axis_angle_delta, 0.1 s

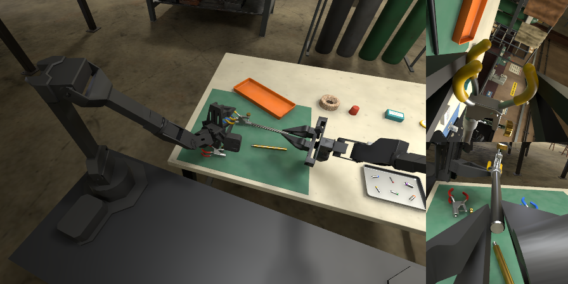R 357 -13 137, 9 99 -13, 92 -3 38, 9. L 374 164 132, 92 -33 -20, 23 6 97, 46. Camera -137 29 639, 58 24 -78, 38 -93 0

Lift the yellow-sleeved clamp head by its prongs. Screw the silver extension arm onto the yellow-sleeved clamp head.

right position: 0.0 0.0 0.0; rotation: 0.08 0.99 -0.12 1.2; gripper: 0.0
left position: 0.0 0.0 0.0; rotation: -0.71 0.70 0.02 0.1; gripper: 3.6
